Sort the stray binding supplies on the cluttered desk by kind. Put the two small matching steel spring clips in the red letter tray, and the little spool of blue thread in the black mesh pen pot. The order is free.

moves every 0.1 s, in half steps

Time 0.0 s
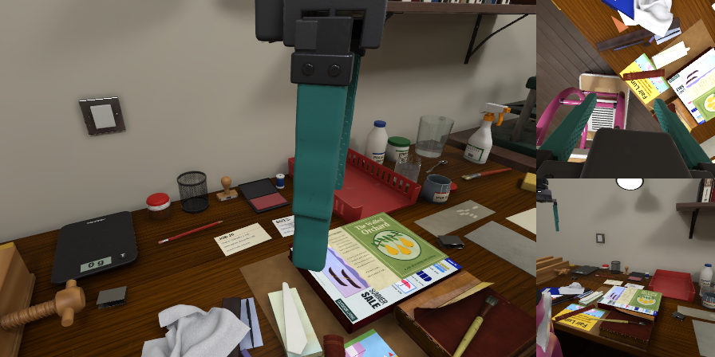C528 R510530293500600500531500595080e578409253

R500498498500500500474
R489508507500498500500
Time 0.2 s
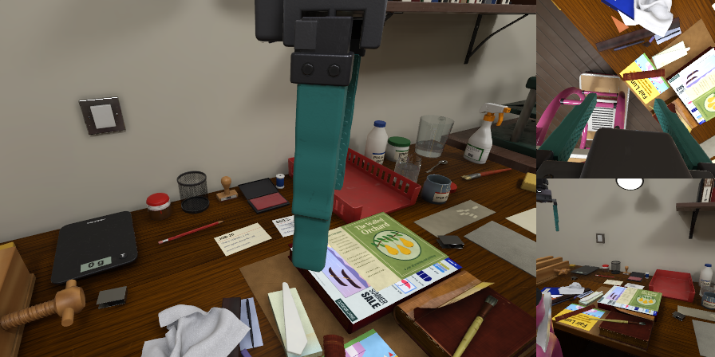C528 R510530293500600500531500595080e578409253

R472524519500494502500
R450542535500492502500
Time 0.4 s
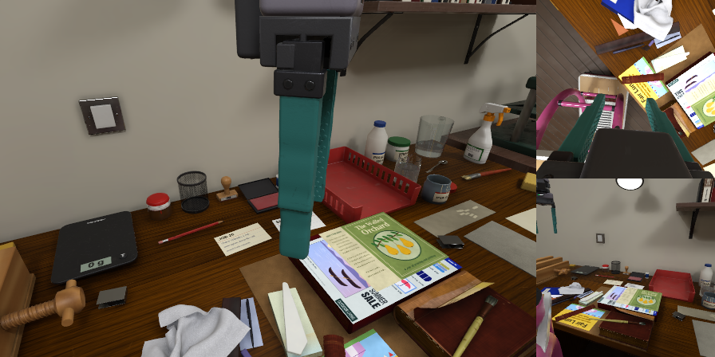C528 R506533295500600500529501596054e574410255

R433554545502488504500
R422562552502486504500
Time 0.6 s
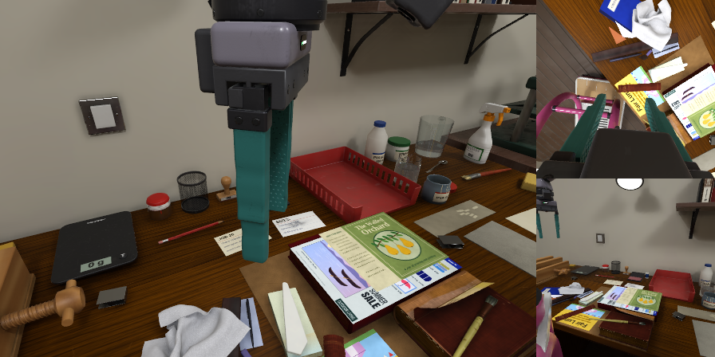C528 R498539301499600500524500597054e566413260

R422564552502486504500
R422566552500486504500
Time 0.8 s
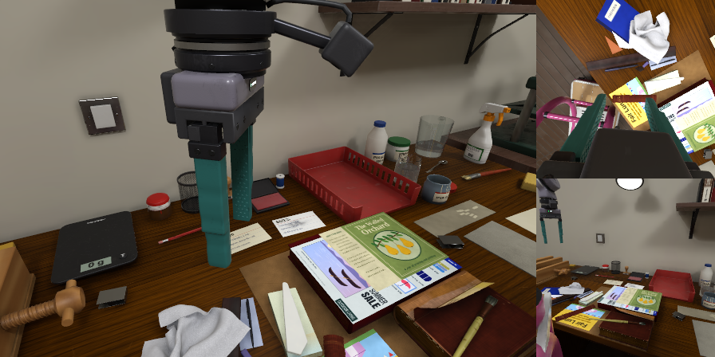C528 R490546306498600500520501598054e556417267

R420564551499486506500
R420564553501486506500
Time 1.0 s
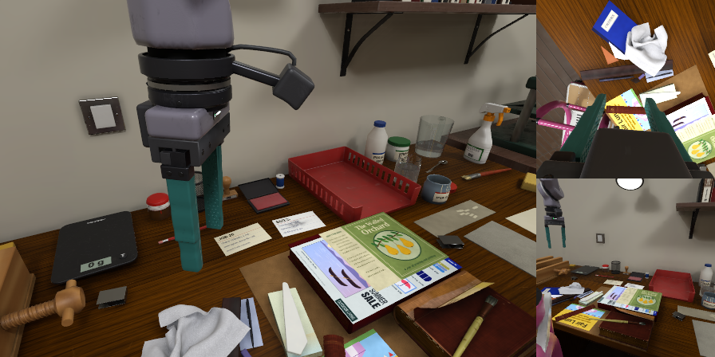C528 R482553312496600499515502599054e548423273

R420564553501486506500
R422564554502486504500
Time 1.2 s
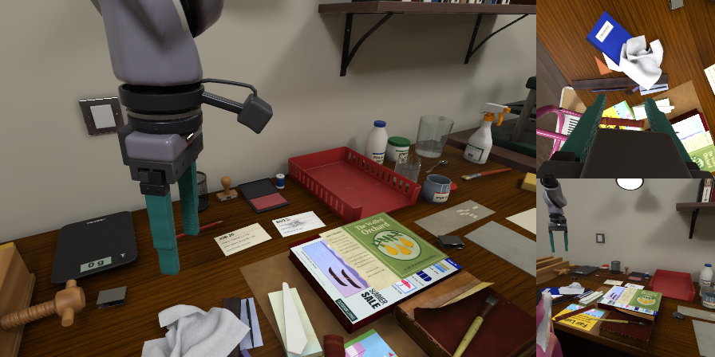C528 R474560318495600499510501600054e540429279

R422564554502488504500
R420564551502486504500
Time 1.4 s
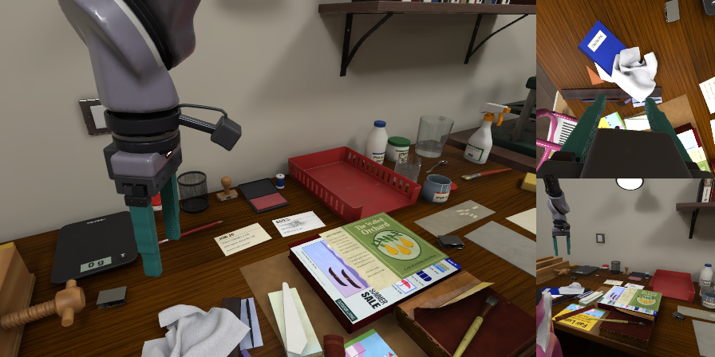C528 R468565322495600499506501600054e533437285

R420564551501486506500
R420562551501486506500
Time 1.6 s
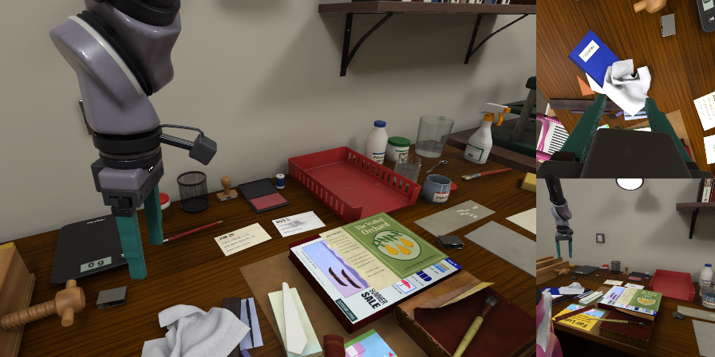C528 R458574329493600499500501600054e527445290

R422562552501486506500
R420562551502486504500
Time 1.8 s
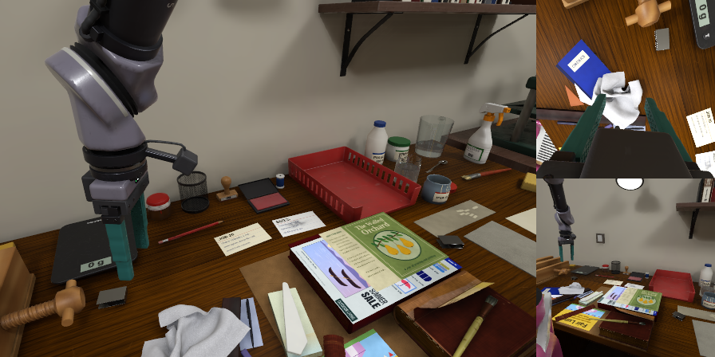C528 R450581334492600498495501600054e522454295

R422562554502486504500
R420564553501486506500
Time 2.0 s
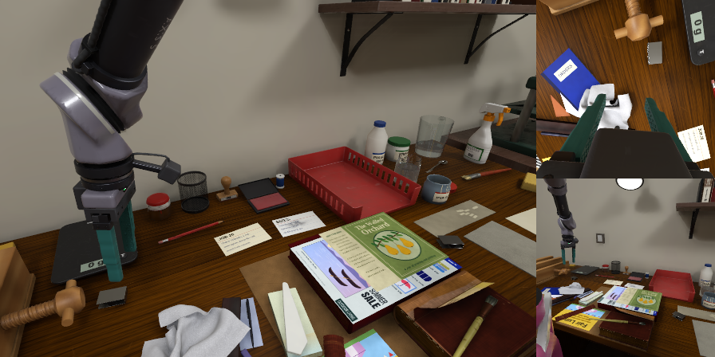C528 R441587340491600498490501599054e517465300

R422566552499488506500
R426570548500488504500
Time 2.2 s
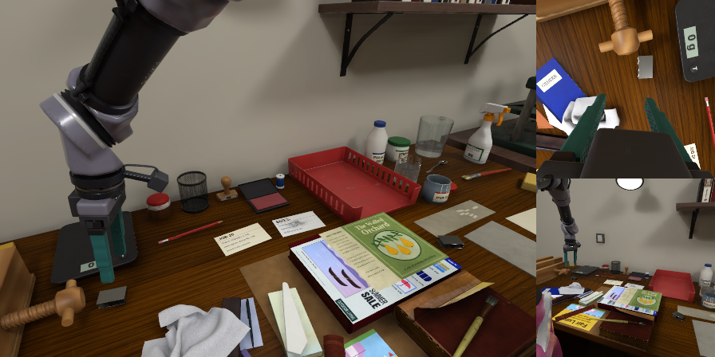C528 R433595345490599497486502599054e513477304

R431576545502488504500
R444582536501486506500
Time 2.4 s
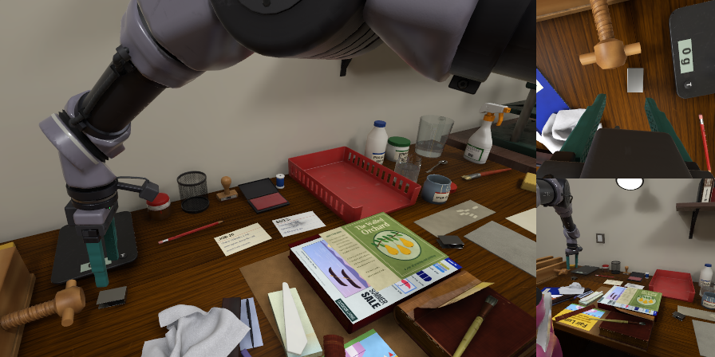C528 R427603350489599497481501598054e509492306

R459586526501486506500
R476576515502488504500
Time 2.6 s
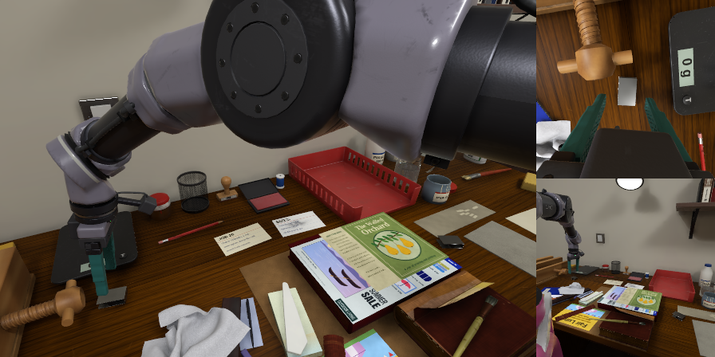C528 R424610352488599496477501597054e507507307

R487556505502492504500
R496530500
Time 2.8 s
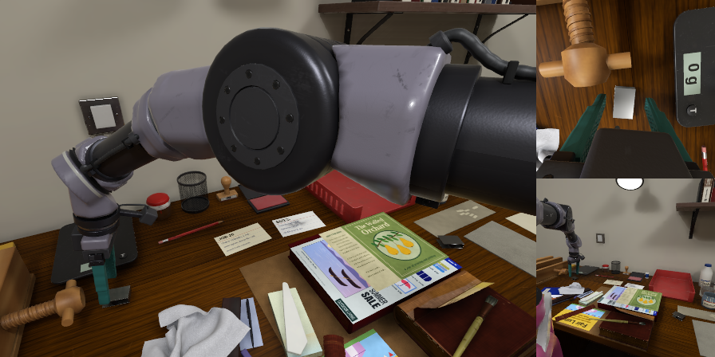C528 R422617353487599496474501597054e506516307

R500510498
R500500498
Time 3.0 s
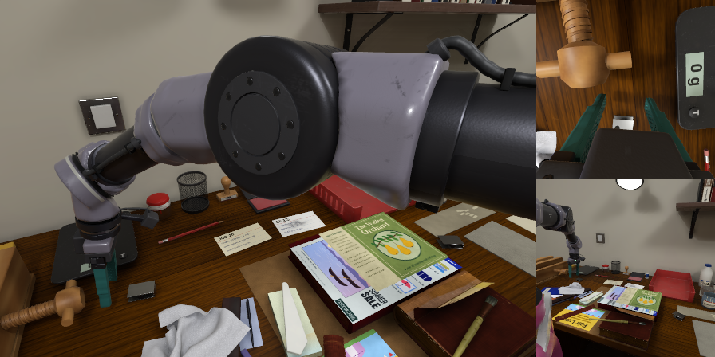C528 R422618353486599496474500597054e506517307

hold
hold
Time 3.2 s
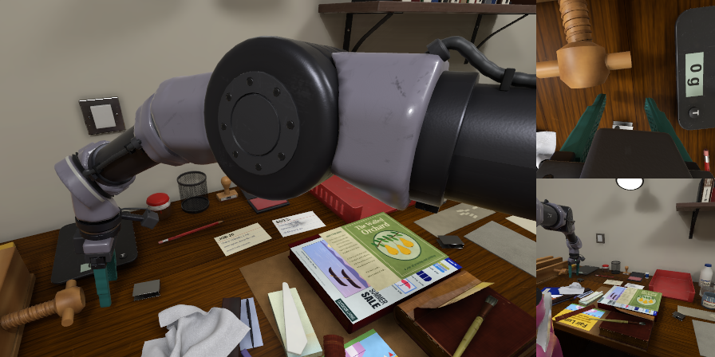C528 R422619353486599496474500597054e506517308

R516490502502500496500
R541482509503500492500
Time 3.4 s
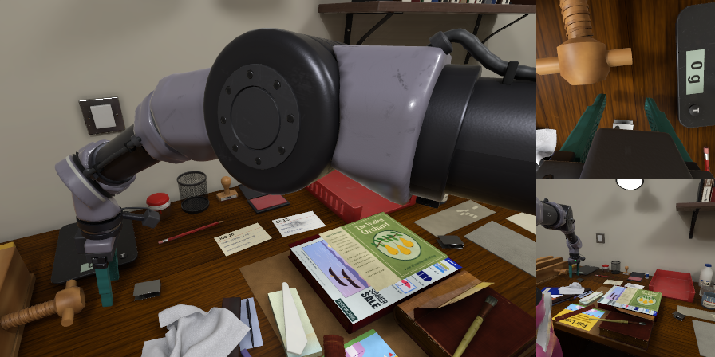C528 R424618354488599497474500596054e506516308

R564478517504500486500
R582486521504500482500
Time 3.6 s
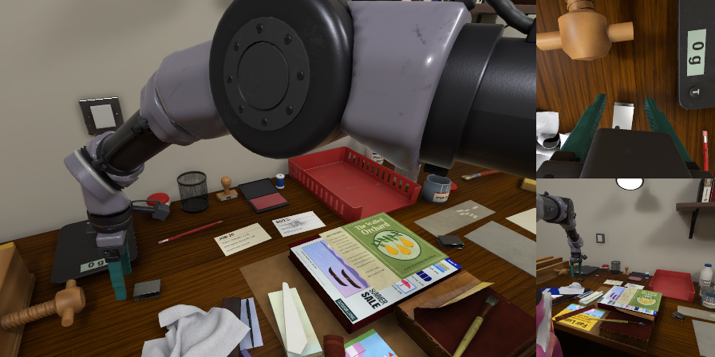C528 R431616356493600498474500597054e508509309

R575500516504500482500
R551512510503500488500
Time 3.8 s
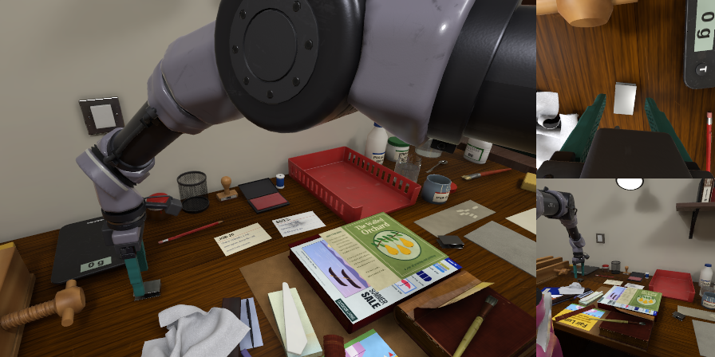C528 R438617358498600499474500597054e509505310

R524514503
R510506499
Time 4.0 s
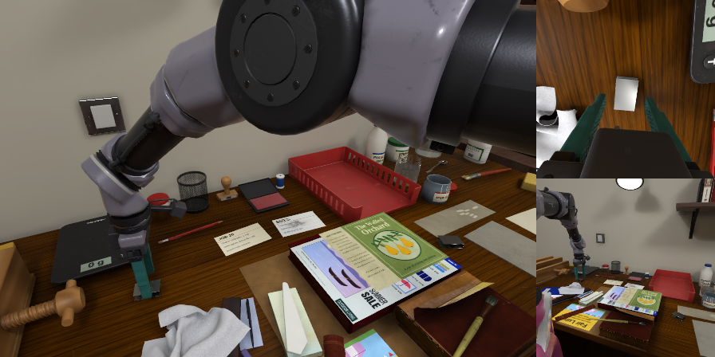C528 R440618358500600500474500597054e509505310

hold
hold
R500496498
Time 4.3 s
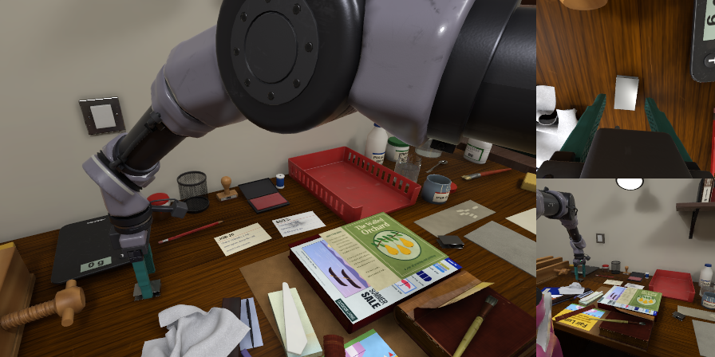C528 R440618358500600500474500597054e509505310

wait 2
R500494496
hold
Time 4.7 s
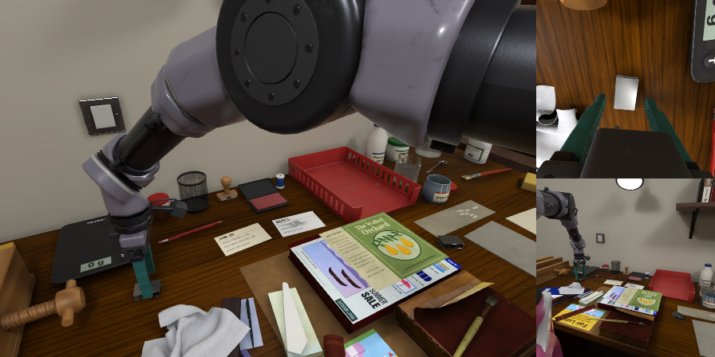C528 R440618358500600500474500597054e509505310

R500494496
hold
hold
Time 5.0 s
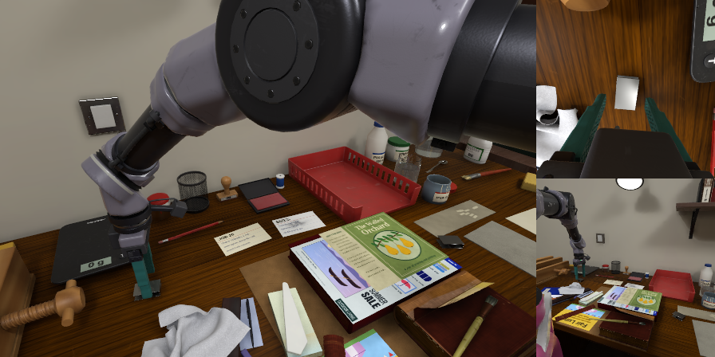C528 R440618358500600500474500597054e509504310

R498508498
R494518495502500500487
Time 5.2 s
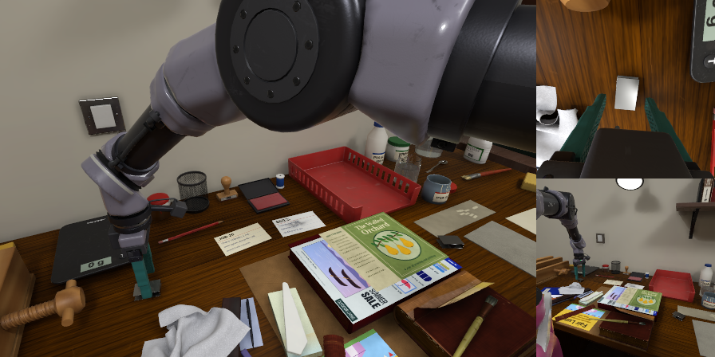C528 R440618358500600500474500597054e509505310

R494524495
R494516497500502500500
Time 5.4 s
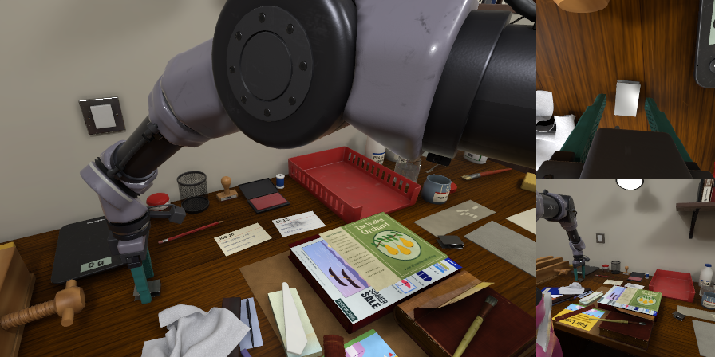C528 R439621357500600500474500596054e508508309

R498510498
hold
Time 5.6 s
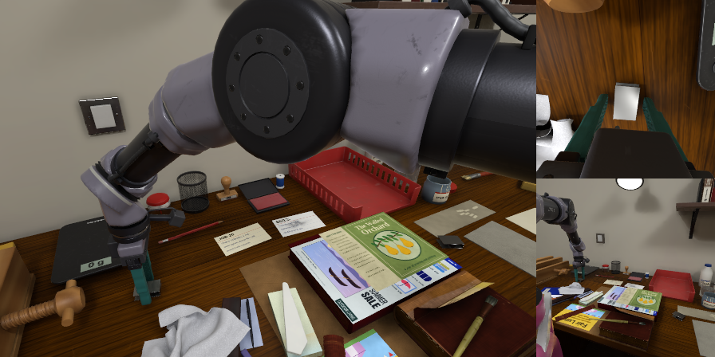C528 R439623357500600500475500597041e508510309

R500496498
R502496498502500500460
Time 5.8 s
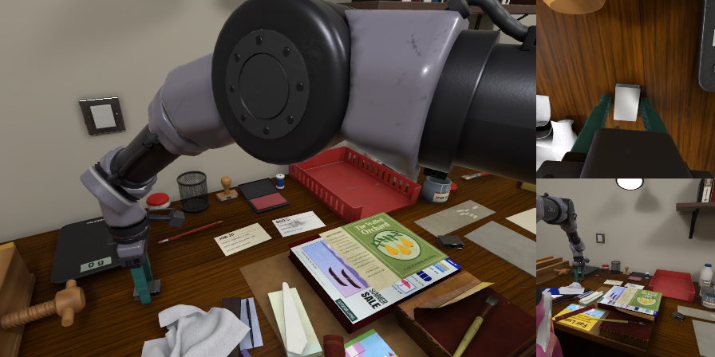C528 R439623357500600500475500597041e508510309

hold
hold
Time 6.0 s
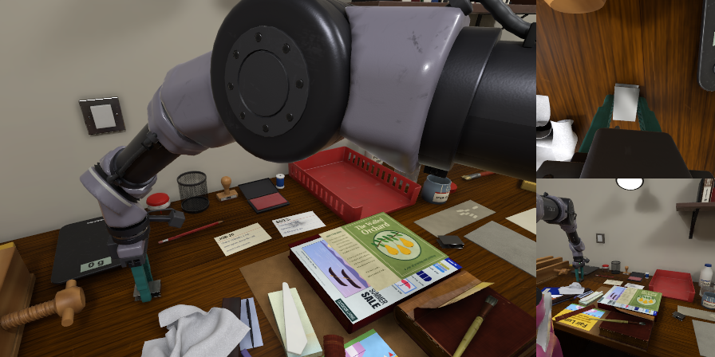C528 R439623357500600500475500597031e508510309

R500496500500500500500
R500494500
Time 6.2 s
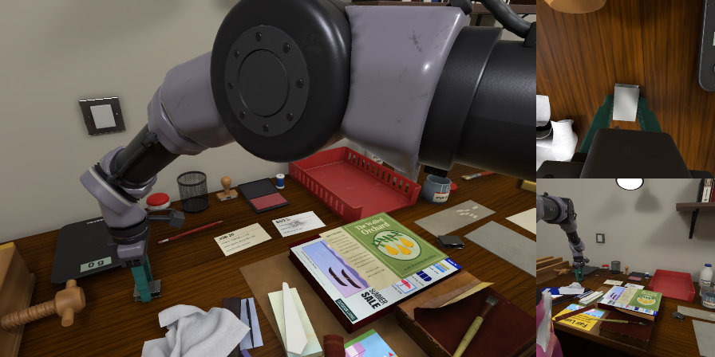C528 R439623357500600500475500597031e508510309

R500480498
R502462498
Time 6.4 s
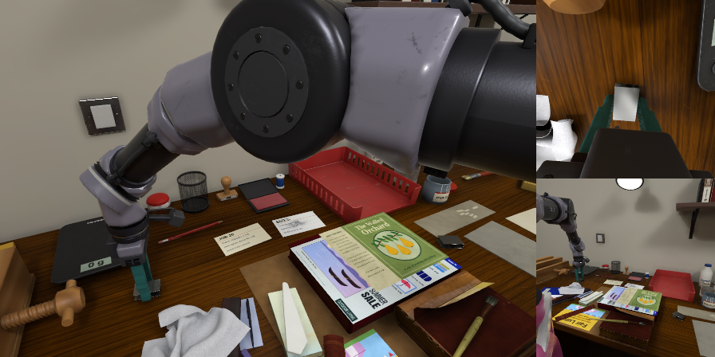C528 R439622357500600500475500597031e508509309

R500448498
R502448498
